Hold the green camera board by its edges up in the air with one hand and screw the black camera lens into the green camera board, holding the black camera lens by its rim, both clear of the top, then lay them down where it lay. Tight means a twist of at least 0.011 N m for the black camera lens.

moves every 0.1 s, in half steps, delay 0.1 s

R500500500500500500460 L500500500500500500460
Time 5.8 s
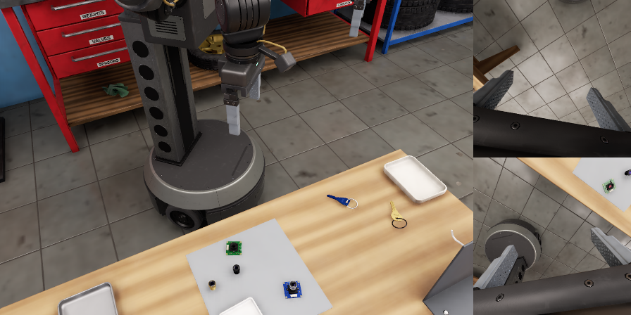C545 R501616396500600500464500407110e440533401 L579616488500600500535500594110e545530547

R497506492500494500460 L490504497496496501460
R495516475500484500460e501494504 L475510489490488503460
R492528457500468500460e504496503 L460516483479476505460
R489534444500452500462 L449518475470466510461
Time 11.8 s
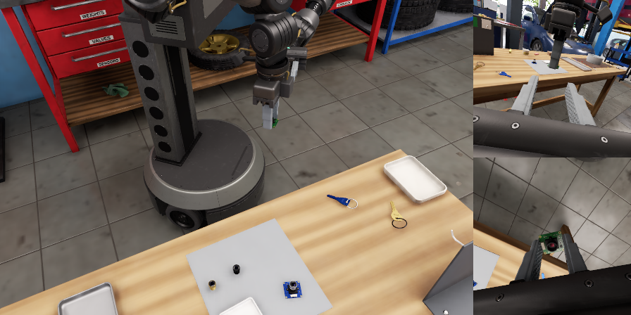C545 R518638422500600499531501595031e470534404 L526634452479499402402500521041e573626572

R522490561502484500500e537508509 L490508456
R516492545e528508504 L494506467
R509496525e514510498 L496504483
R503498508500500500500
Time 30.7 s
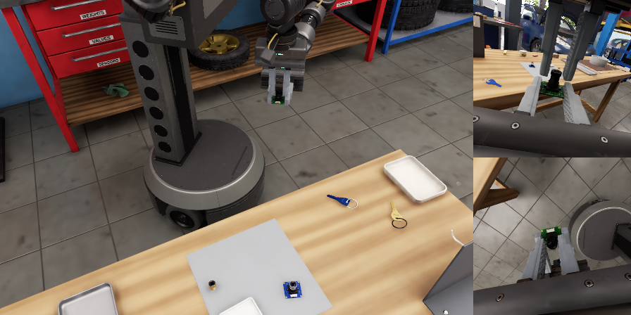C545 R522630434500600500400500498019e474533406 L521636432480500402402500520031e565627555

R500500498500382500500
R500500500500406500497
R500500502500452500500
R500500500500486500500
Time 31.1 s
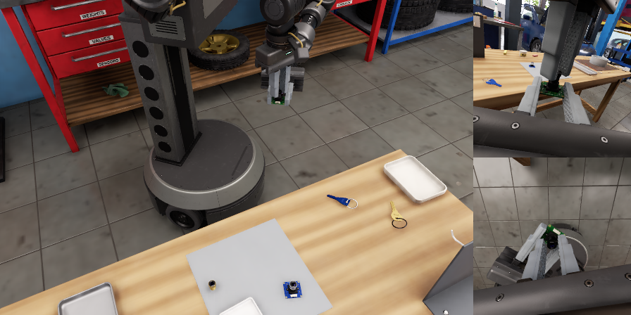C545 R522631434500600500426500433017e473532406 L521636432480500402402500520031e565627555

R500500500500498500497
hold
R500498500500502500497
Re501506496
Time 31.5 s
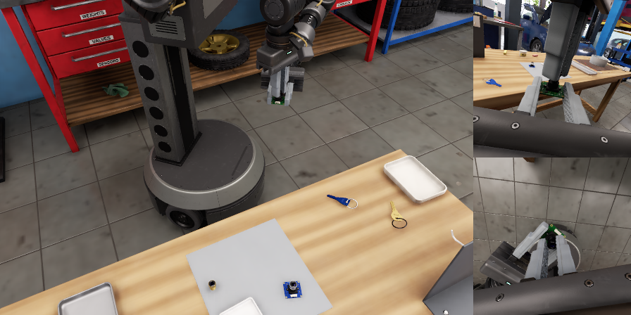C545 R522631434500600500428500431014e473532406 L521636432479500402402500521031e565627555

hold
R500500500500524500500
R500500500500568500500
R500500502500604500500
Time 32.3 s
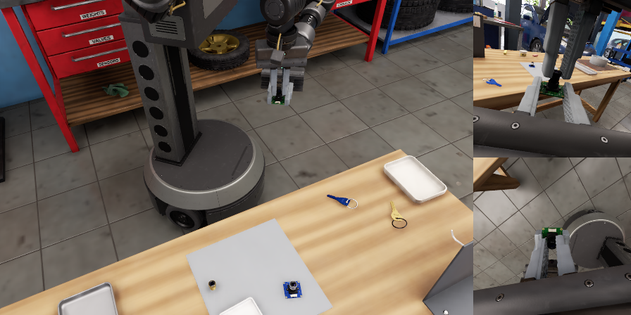C545 R522631434500600500401500517013e474533406 L522636432480500402402500520031e565627555

R500498502500620500500
R500500500500618500500
R500500500500618500500
R500500500500618500500e499506496
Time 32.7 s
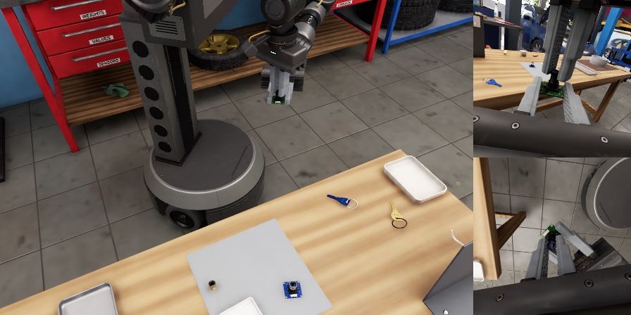C545 R522631434500600500447500585013e474534406 L522636432480500402402500520031e565627555

R500498500498618500500
R500500500498618500500
R500500500500616498500e498504498
R500500500500618498500
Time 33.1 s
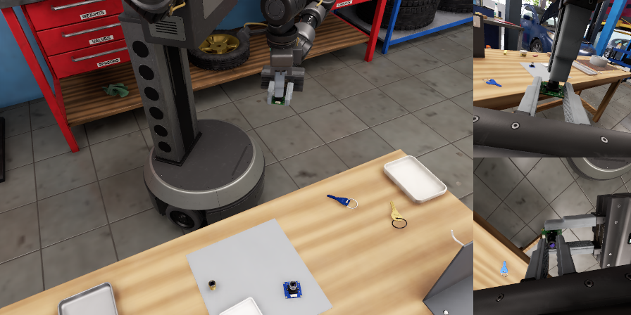C545 R522631434500600500527500596013e473534405 L521636431480500402402500520031e565627555

R500500500500618500500e501506496
R500500500500620500500
R502500500500618500500
R500498500500618500500e500504498
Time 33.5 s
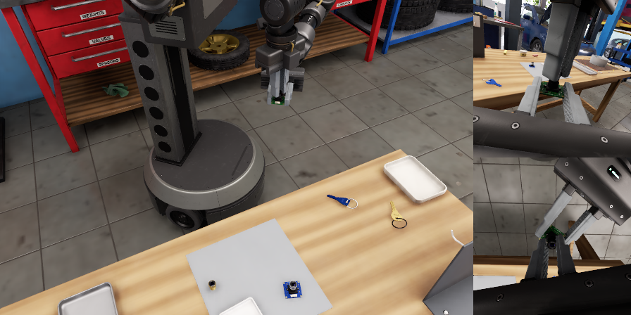C545 R522631434500600500589500545013e473535404 L521636431480500402402500520031e565627555

R500498500500618502500
R500500500500618500500
R500500498500618500500
R500500500500618500500e500504498
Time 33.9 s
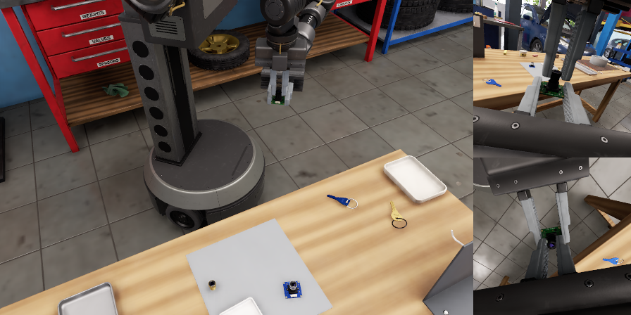C545 R522631434500600500593500464013e473535404 L521636431480500402402500520031e565627555

R500500500500620502500
R500500500500618500500e503506496
R500498500500618500500
R498498500500618500500
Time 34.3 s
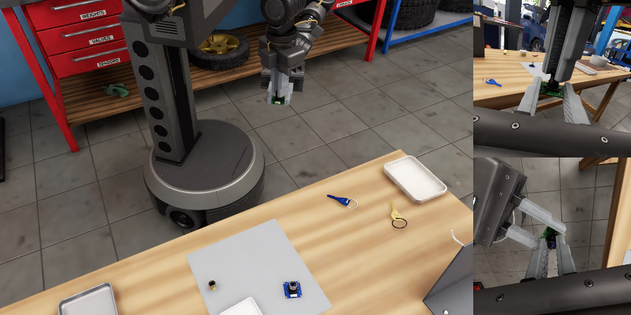C545 R522631434500600500536500407013e473536404 L521636432479500402402500521031e565627555

R498500500500618500500e498504498
R500500500500592500500
R500500500500550500500
hold
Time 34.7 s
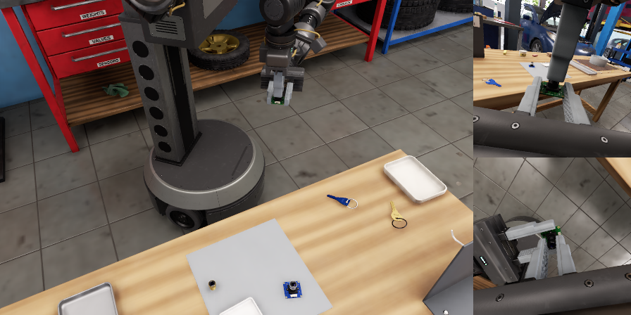C545 R522631434500600500466500406013e473536403 L521636432479500402402500521031e565627555

hold
hold
R500500500500500500506
hold
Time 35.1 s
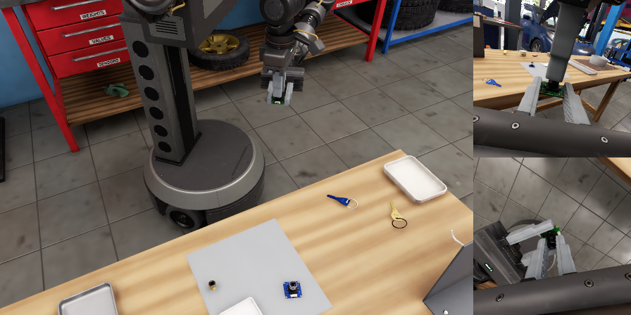C545 R522631434500600500464500407013e473536403 L521636432479500402402500521031e565627555

hold
hold
R500498500500474500500
R500498500500430500500
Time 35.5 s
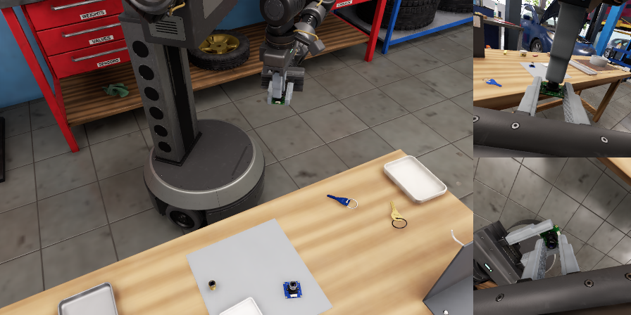C545 R522631434500600500465500406019e473536403 L521636432480500402402500520031e565627555

R500500500500396500500e502500502
R500500502500384500500
R500500502500382500500
R500498500500382500500e502498502
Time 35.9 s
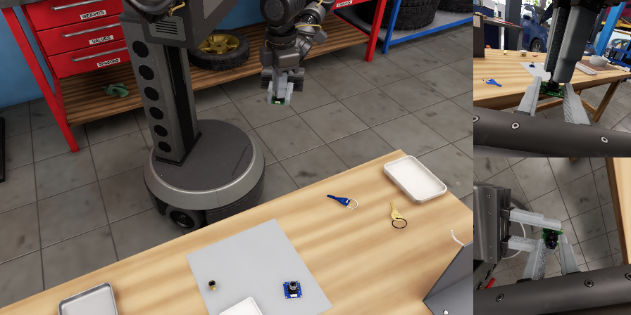C545 R522631434500600500544500410019e473536404 L521636432480500402402500520031e565627555

R500500500498382500500
R500500500498380500500
R500500502500382500500e502500500
R500498500500382500500
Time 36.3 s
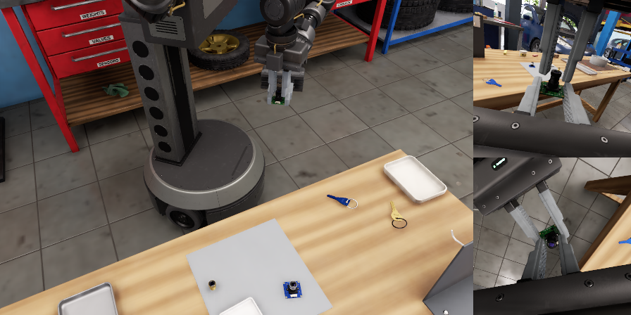C545 R522631434500600500596500472019e474535404 L521636432480500402402500520031e565627555

R500500500500382500500
R500500500500382500500e500498502
R500500502500382500500
R500500500500382500500
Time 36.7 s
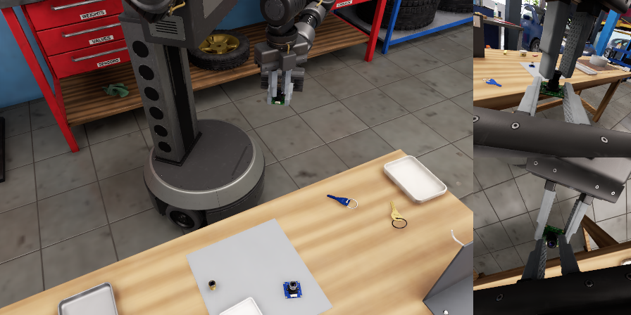C545 R522631434500600500585500553019e474535404 L521636432480500402402500520031e565627555

R500500500500382500500e500498502
R500498500500382500500
R500500500500382500500
R500500500500382500500e500498500
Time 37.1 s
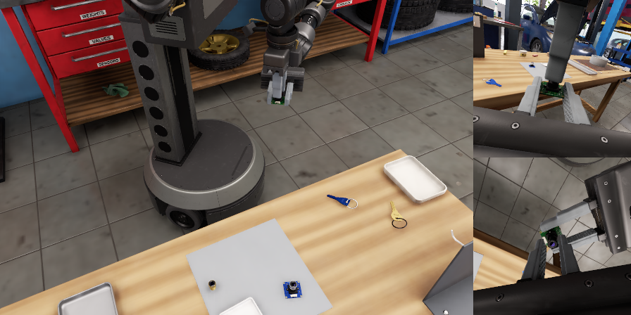C545 R522631434500600500518500598019e474534405 L521636432480500402402500520031e565627555

R500500502500382500500
R500498502500382500500
R500498500500380500500e498500498
R498500500500382500500
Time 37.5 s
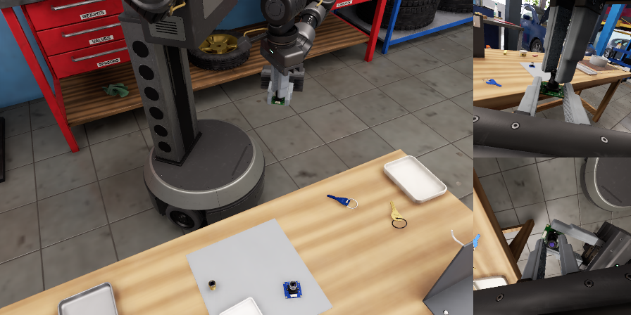C545 R522631434500600500439500580019e474534406 L521636432480500402402500520031e565627555

R498500500500382500500
R500500500500382500500
R502498500500382500500
R500500500500380500500e498502498
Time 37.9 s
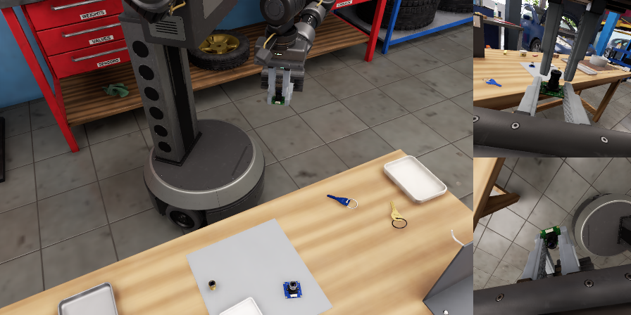C545 R522631434500600500400500509019e474533406 L521636432480500402402500520031e565627555

R500500500500382500500
R500500500500382500500
R500498500500408500497
R500500502500452500500
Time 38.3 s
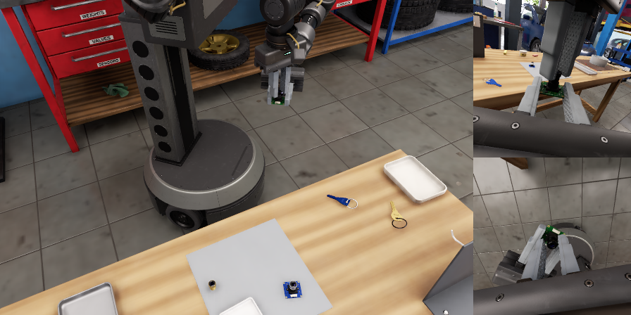C545 R522631434500600500423500436019e473532406 L521636432480500402402500520031e565627555

hold
R500500500500498500497
hold
R500500500500500502497
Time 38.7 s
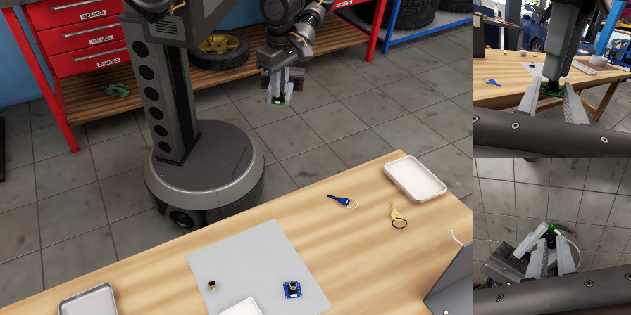C545 R522631434500600500428500431014e473532406 L521636432480500402402500520031e565627555

hold
hold
R500500500500526500500
R498500500500570500500e497506494
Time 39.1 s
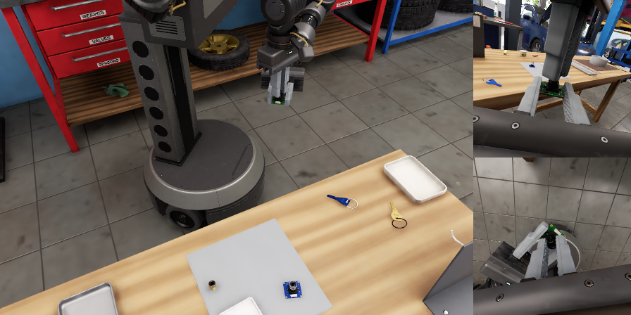C545 R522631434500600500424500435013e474532406 L521636432480500402402500520031e565627555

R498498500500604500500
R500500500500616500500
R500500500500618500500
R500500502500618500500e501506496
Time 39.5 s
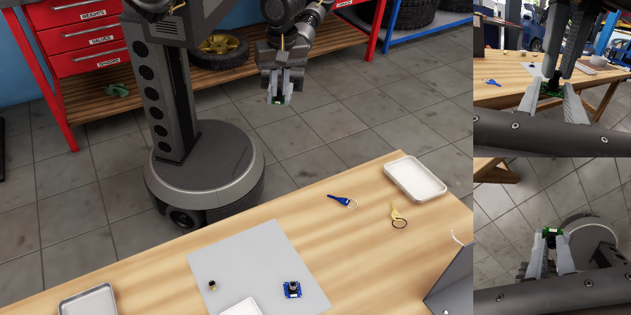C545 R522631434500600500400500507013e474533406 L521636431480500402402500520031e565627555

R500500502498618500500
R500500500500620500500
R500498500500620500500e499504496
R500498500500618500500
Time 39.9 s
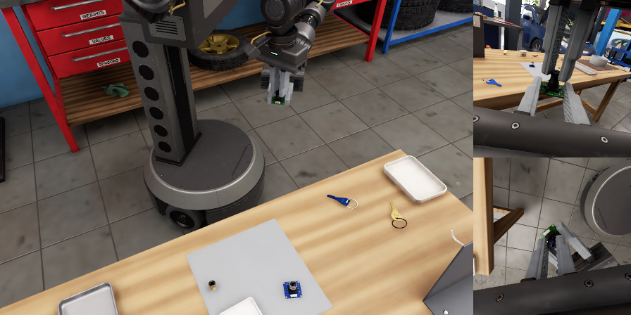C545 R522631434500600500438500579013e474534405 L521636432480500402402500520031e565627555

R500500500498618500500
R500500500498618500500
R500500500500618500500e499506496
R500500500500616500500
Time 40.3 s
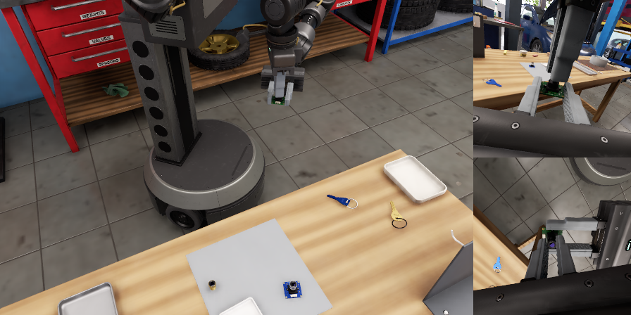C545 R522631434500600500517500599013e474534405 L522636432480500402402500520031e565627555

R500500500500618500500
R500500500498618500500e500504498
R500498500498618500500
R500500500500618500500
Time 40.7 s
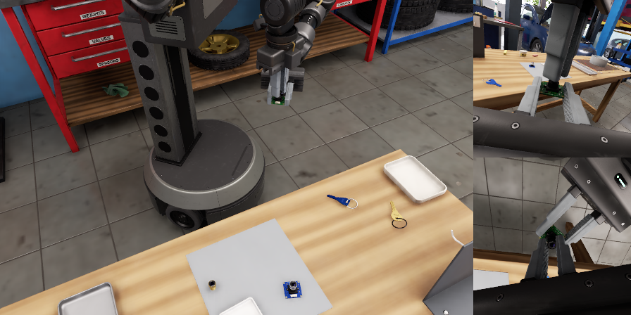C545 R522631434500600500584500554013e474535404 L521636432480500402402500520031e565627555

R500500498500620500500
R500500500500620500500e501504496
R500498500500618500500
R500500500500620500500
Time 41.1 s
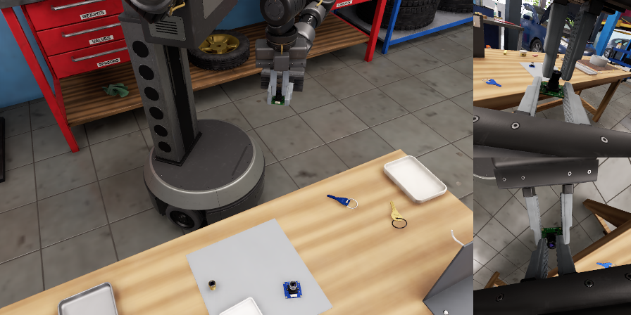C545 R522631434500600500597500474013e473535404 L521636432480500402402500520031e565627555

R500500500500620500500e500504498
R500500500500618500500
R500500500500618500500
R500500500500618500500e502502500
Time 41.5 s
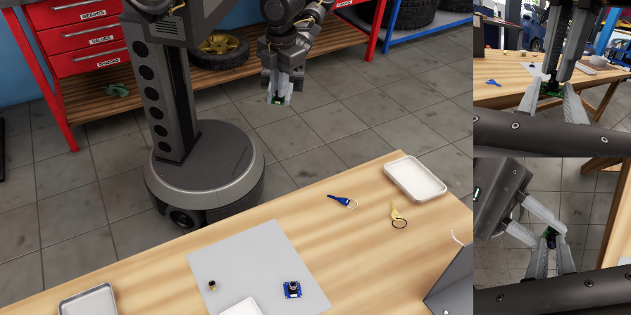C545 R522631434500600500545500411013e473536404 L521636431479500402402500521031e565627555

R500498500500618502500
R500500500500616500500e501506496
R500500500500592500500
R498500500500550500500
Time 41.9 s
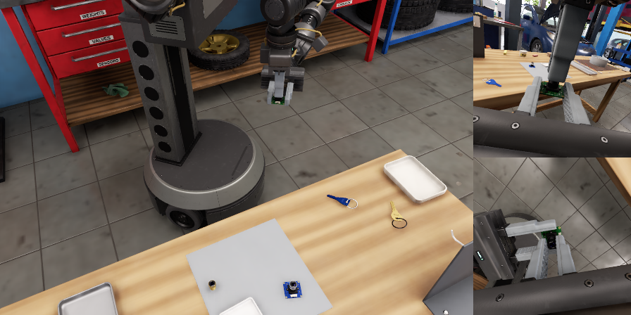C545 R522631434500600500470500405013e474537403 L521636432479500402402500521031e565627555

hold
hold
hold
R500500500500500500506
hold
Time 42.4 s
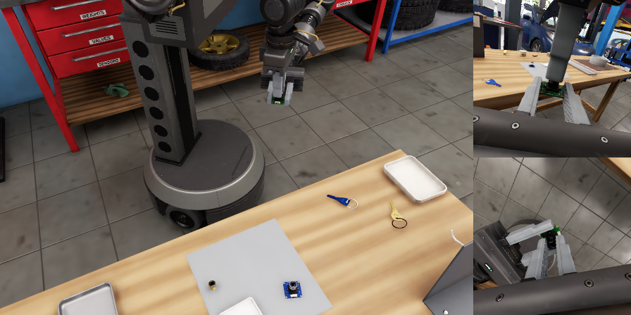C545 R522631434500600500464500407013e473537403 L521636431479500402402500521031e565627555

hold
hold
R500500500500474500500
R500500500500430500500
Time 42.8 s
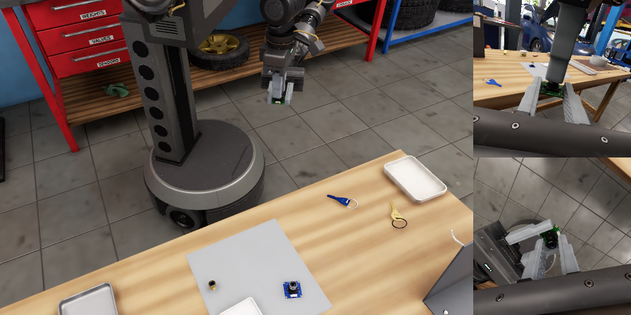C545 R522631434500600500469500405019e473536403 L521636432480500402402500520031e565627555

R500498500500396500500e502498502
R500498502500384500500
R500500502500382500500
R500500500500380500500e502500502
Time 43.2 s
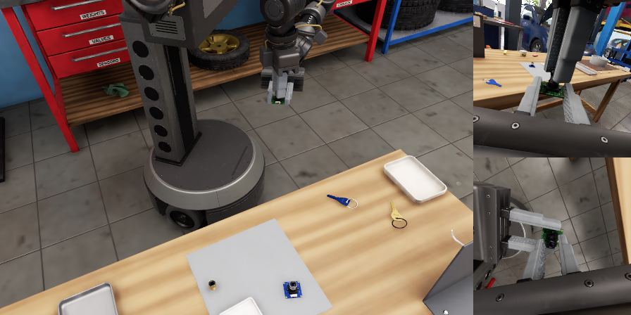C545 R522631434500600500543500410019e474536404 L521636432480500402402500520031e565627555

R500498500500380500500
R500500500500382500500
R500500502500382500500e500498500
R500500502500382500500
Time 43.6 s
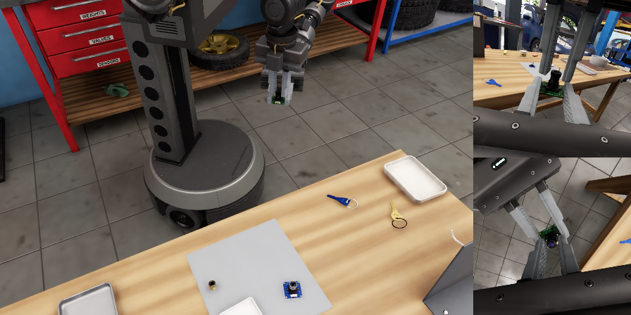C545 R522631434500600500596500472019e474535404 L521636432480500402402500520031e565627555

R500500500500380500500
R500500500500380498500
R500498500500382498500e498500500
R500498500500382500500
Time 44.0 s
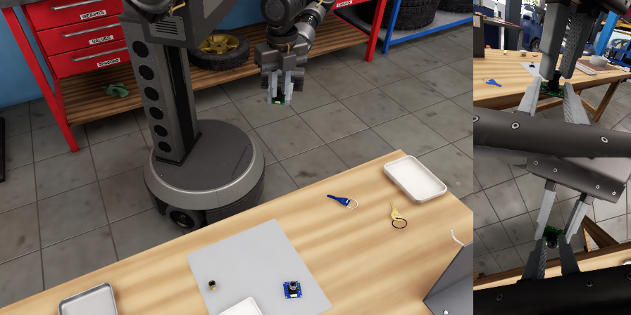C545 R522631434500600500585500553019e473535405 L521636432480500402402500520031e565627555

R500500500500382500500
R500500500500380500500e500500502
R500500502500380500500
R500500500500382500500
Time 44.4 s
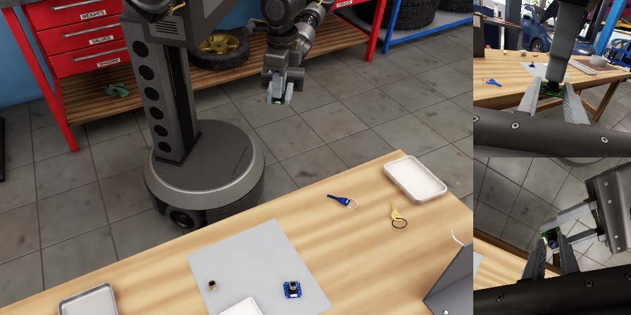C545 R522631434500600500518500598019e474534405 L521636432480500402402500520031e565627555

R500500500500382498500e500498500
R500500500500382498500
R498500500500382500500
R500500500500382500500e502500502
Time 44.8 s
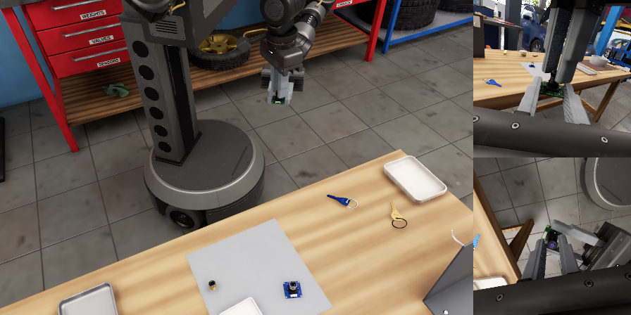C545 R522631434500600500440500580019e474534405 L521636432480500402402500520031e565627555

R502498502500382500500
R500498500500382500500
R500498500500382500500e500498502
R500500500500382500500
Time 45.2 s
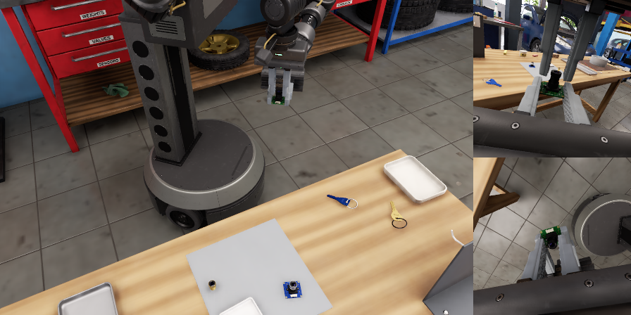C545 R522631434500600500400500508019e474533406 L521636432480500402402500520031e565627555

R500500500500382500500
R500500500500382500500e500498500
R500500502500406500497
R500500502500452500500
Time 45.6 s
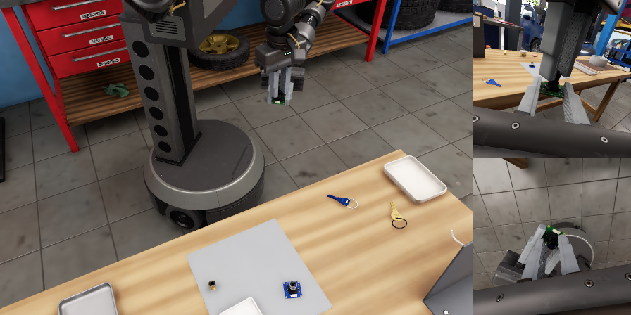C545 R522631434500600500423500436017e474533406 L521636432480500402402500520031e565627555

R500500500500486500497
hold
R500500500500500500497
hold
R500500500500526500500
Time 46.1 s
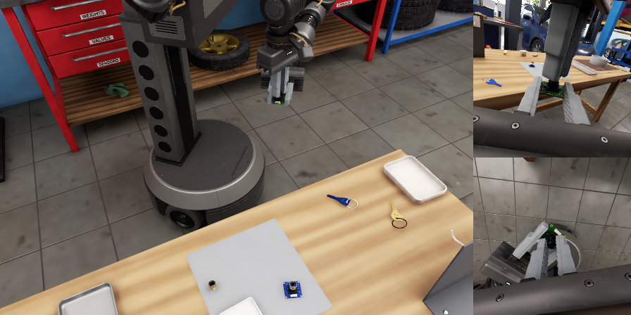C545 R522631434500600500428500431013e474533406 L521636432480500402402500520031e565627555

R500500500500570500497
R500500500500604500500e500504498
R500500500500616500500
R500500500500618500500
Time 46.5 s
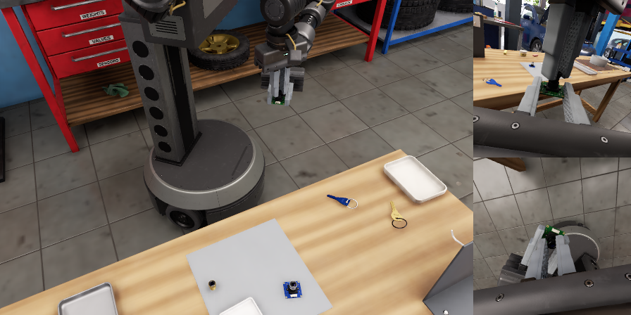C545 R522631434500600500403500475013e474533406 L521636432480500402402500520031e565627555

R500500500500620500500e500504498
R500498500500618500500
R500500500500618500500
R500500500500620500500e500504498
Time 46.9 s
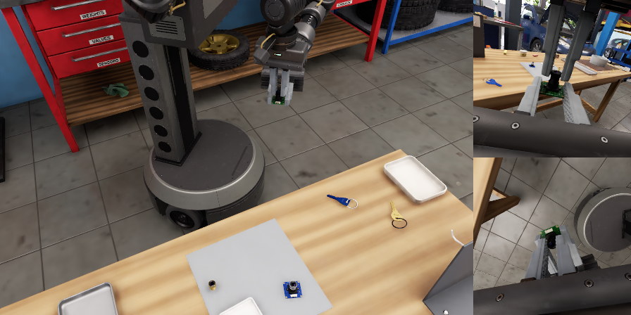C545 R522631434500600500416500555013e473533406 L521636431480500402402500520031e565627555

R500500500498620500500
R500500500498618500500e501506496
R500500500500618500500
R500500500500618500500
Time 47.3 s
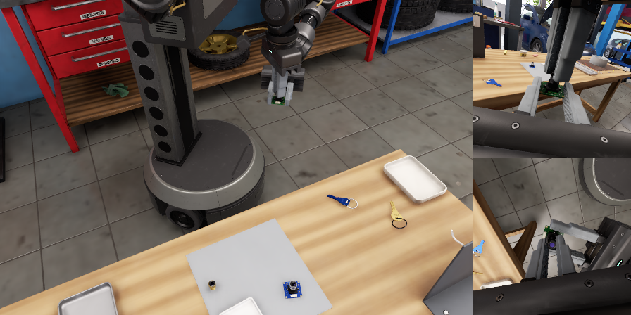C545 R522631434500600500485500599013e473534405 L521636432480500402402500520031e565627555

R500500500500620500500
R500500500498618500500e501504496
R500500500498618500500
R500500500500620500500
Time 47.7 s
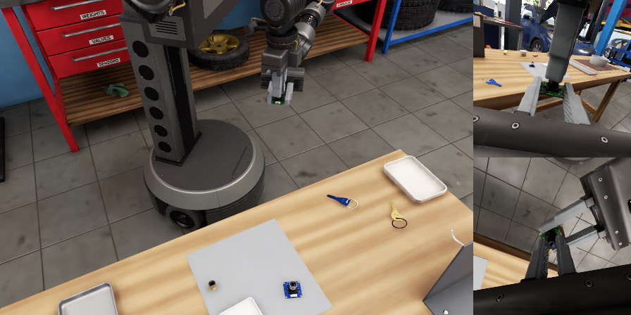C545 R522631434500600500564500577013e474535405 L521636432480500402402500520031e565627555

R500500500500618500500
R500500500500618500500e501506496
R500500500500618500500
R500500500500618500500
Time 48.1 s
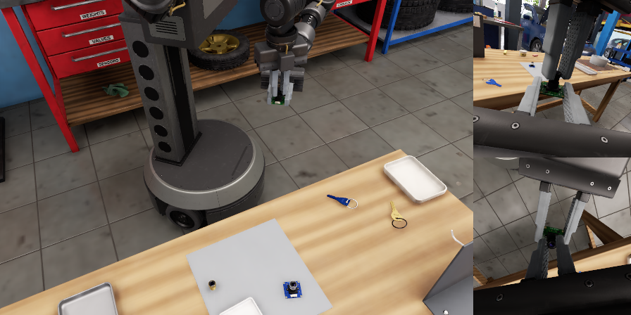C545 R522631434500600500599500515013e473535404 L521636431480500402402500520031e565627555

R500500500500620500500e502502500
R500500500498618500500
R500500500500618500500e501506496
R500500500500618500500
